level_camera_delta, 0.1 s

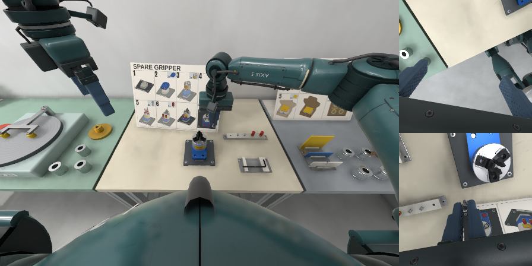R 54 360 383, 0 100 1, -100 0 1, 8. L -239 173 262, -2 100 0, 76 1 -65, 110. Base. Head 0 48. Camera 1347, 0 74 67, 100 0 0

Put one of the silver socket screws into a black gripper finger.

R465483487500500500492 L500500500 E500500
